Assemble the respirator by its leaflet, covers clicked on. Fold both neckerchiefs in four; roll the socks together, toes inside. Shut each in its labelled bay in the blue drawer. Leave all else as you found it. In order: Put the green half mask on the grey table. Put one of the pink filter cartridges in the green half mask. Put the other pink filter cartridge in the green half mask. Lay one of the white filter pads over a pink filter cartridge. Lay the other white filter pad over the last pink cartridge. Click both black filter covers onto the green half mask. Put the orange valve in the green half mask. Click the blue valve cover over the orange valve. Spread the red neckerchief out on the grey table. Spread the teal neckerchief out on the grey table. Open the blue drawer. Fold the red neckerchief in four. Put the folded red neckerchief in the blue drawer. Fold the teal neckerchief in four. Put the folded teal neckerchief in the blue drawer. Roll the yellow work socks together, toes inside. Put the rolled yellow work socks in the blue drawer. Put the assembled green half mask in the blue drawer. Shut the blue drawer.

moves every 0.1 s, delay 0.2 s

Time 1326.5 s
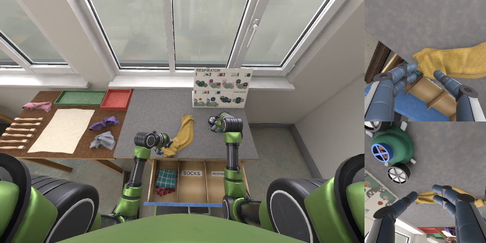C557 R547677359473593525462514408029t500476645i512522647m488523647e553657247 L470692325502600502582497558033t500525645i512476647m488475647e440655231 E500557

hold
L501503499t500498499i500502499m500503499
L503507499t500492498i500507498m500508498
L505511500499500500500t500497499i500503499m500503499
L506513500t500491497i500507498m500507498
L507515500499500499500t500503501i500498501m500498501
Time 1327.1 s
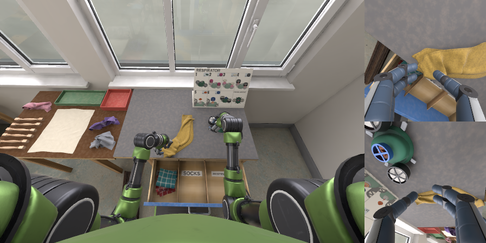C557 R547677359473593525462514408029t500476645i512522647m488523647e553657247 L471694325502600502582497558025t500521644i512479646m488480646e440655231 E500557

L508516500t500503502
L507516500499500499500
L507514500499499500500t500502501
L505511500
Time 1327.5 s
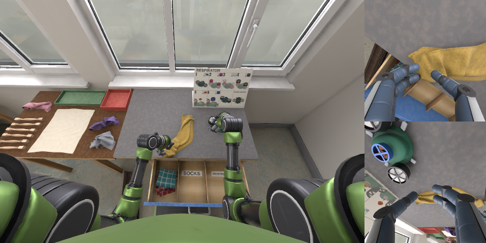C557 R547677359473593525462514408029t500476645i512522647m488523647e553657247 L473699325503600500582497558026t500522645i512479646m488479646e439655231 E500557

L504508500
L502504500500500500500
hold
hold
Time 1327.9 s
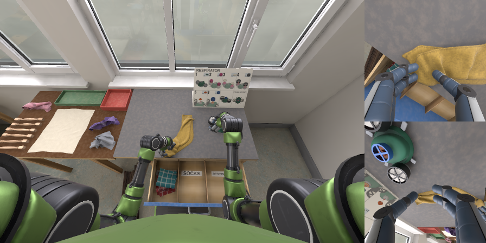C557 R547677359473593525462514408029t500476645i512522647m488523647e553657247 L475703326503600499581498558027t500523645i512478646m488478647e439655232 E500557

L500500499
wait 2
L500501499
L500502499
L500504499
L500504499
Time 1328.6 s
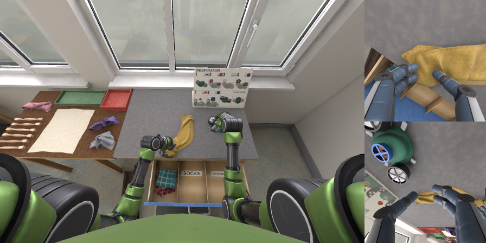C557 R547677359473593525462514408029t500476645i512522647m488523647e553657247 L475704326503600499581498558028t500523645i512478646m488478647e439655232 E500557

L500505499
L500504500
L500505499
L500505499
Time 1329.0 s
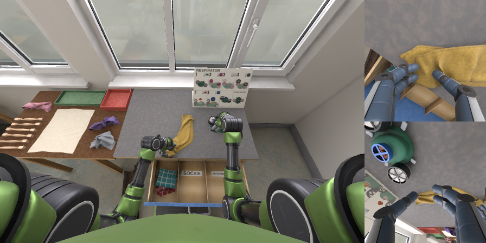C557 R547677359473593525462514408029t500476645i512522647m488523647e553657247 L475705325503600499581498558027t500523645i512478646m488478647e439655232 E500557

hold
L500504499i500500501
L500503499
hold
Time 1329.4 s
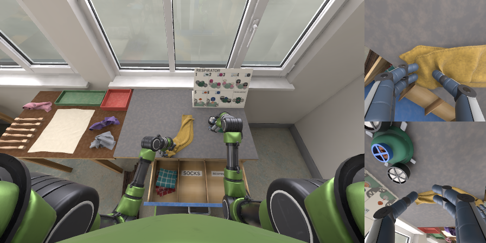C557 R547677359473593525462514408029t500476645i512522647m488523647e553657248 L475705326503600499581498558027t500522645i512478646m488478646e439655232 E500557

hold
Li500500501
Lt500501501
hold
Li500500502
Lt500502500
Lt500496500i500504501m500504500
Lt500495500i500506500m500505500
Lt500495500i500506500m500505500
Lt500494500i500505500m500505500
Lt500494500i500505500m500505500
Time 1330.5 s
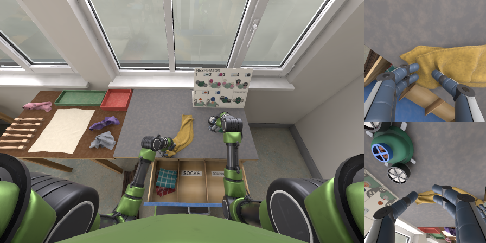C557 R547677359473593525462514408029t500476645i512522647m488523647e553657248 L475705326503600500581498558021t500520646i512482647m488481647e439655232 E500557

Li500505500m500505500
Lt500494500m500505500
Lt500494500i500504500m500505500
Lt500494499i500504500m500505500
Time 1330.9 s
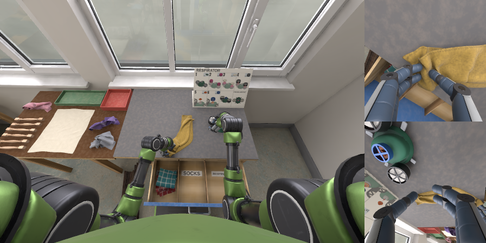C557 R547677359473593525462514408029t500476645i512522647m488523647e553657248 L475705326503600500581498558010t500514646i512487646m488487646e439655232 E500557

Lt500500499i500504500m500505500
Li500505500m500505500
Lt500501500m500506500
L500504499i500504500m500506500
Li500505500m500506499
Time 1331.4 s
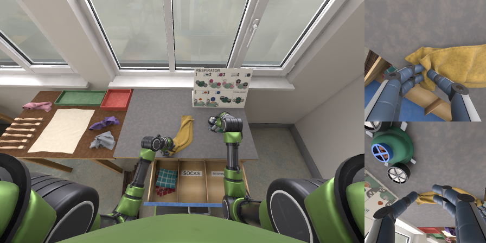C557 R547677359473593525462514408029t500476645i512522647m488523647e553657248 L475705326503600500581498558003t500512645i512492646m488493647e439655232 E500557

Lm500506499
L500504499i500505500m500501499
Lt500494498i500504499m500505498
Lt500484493i500511495m500513494
L500503499t500475487i500518490m500520490
Lt500474485i500519489m500521488
L500503499t500475486m500520489
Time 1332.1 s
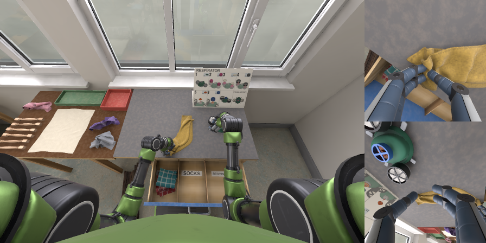C557 R547677359473593525462514408029t500476645i512522647m488523647e553657248 L475705326503600500581498558000t500511645i512496646m488497646e439655232 E500557

L500504498i500518490
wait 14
L500502499499500501500
L500501499498500501500
L501499499498500502500
L501496499498500503500
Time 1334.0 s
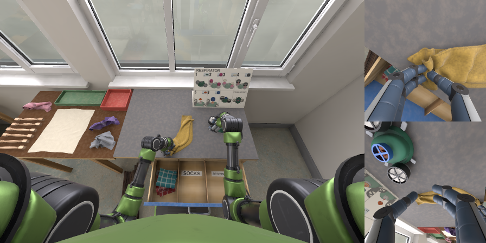C557 R547677359473593525462514408029t500476645i512522647m488523647e553657248 L475705326503600499581498558000t500511645i512496646m488497646e439655233 E500557

L501494500498500503500
L501493500497500503500
L501492500497501504500
L502491501497501504500
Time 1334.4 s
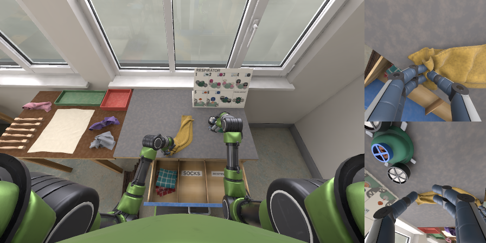C557 R547677359473593525462514408029t500476645i512522647m488523647e553657247 L476704326500600497581502558000t500511645i512496646m488497646e439656235 E500557

L502491501498500504500
L501492500498500503500
L501493500498500503500
L501493500498500503500
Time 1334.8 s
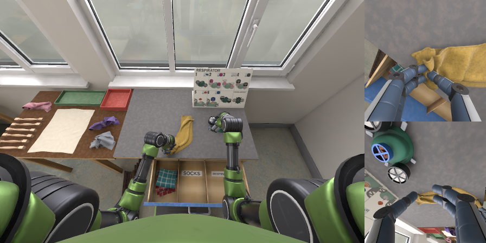C557 R547677359473593525462514408029t500476645i512522647m488523647e553657247 L476702326495600494581508558000t500511645i512496646m488497646e440656238 E500557

L501494500498500502500
L501496500498500502500
hold
hold
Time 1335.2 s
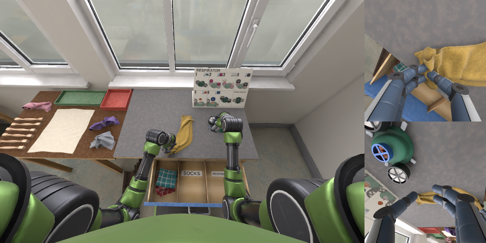C557 R547677359473593525462514408029t500476645i512522647m488523647e553657247 L476699326492599491581512558000t500511645i512496646m488497646e441656240 E500557

L500499499
hold
hold
L501498500499500502500
L502497502498500504500
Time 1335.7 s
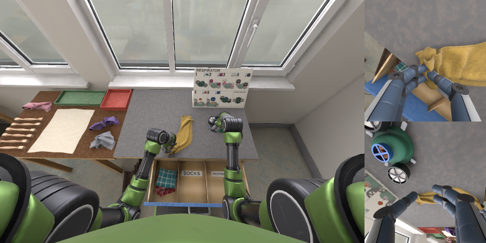C557 R547677359473593525462514408029t500476645i512522647m488523647e553657247 L477699326491599490581513557000t500511645i512496646m488497646e441656241 E500557

L504496503497500506500
L505496504496500508500
L506495505495501509500
L506494505495501510500
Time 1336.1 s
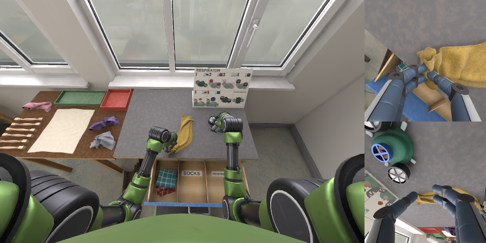C557 R547677359473593525462514408029t500476645i512522647m488523647e553657247 L478698328484598487580521557000t500510644i512496646m488497646e442657245 E500557

L507494506495500510500
L507494506494500510500
L507496505494500510500
L506498505494500509500
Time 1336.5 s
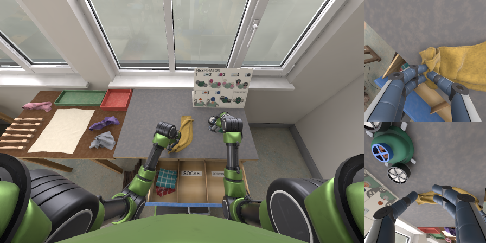C557 R547677359473593525462514408029t500476645i512522647m488523647e553657247 L479696329474595481577532555000t500510644i512496646m488497646e446656253 E500557

L506500505494500509500
L506501506494500509500
L507502506493500510500
L506502506493500510500
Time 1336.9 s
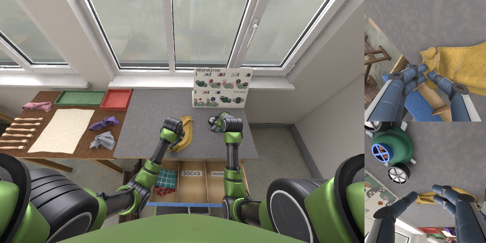C557 R547677359473593525462514408029t500476645i512522647m488523647e553657247 L481696331464590474573545552000t500510644i512496646m488497646e450655261 E500557

L506502506493500509500
L506503505494500509500
L506505505494500509500
L506507505494500509500
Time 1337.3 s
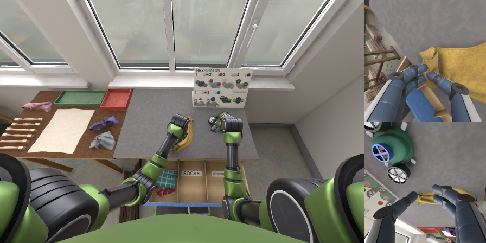C557 R547677359473593525462514408029t500476645i512522647m488523647e553657247 L483697333454582467567557548000t500510644i512496646m488497646e455653269 E500557

L505509505494500508500
L504509504495500508500
L503508503496500506500
L502506502497500505500
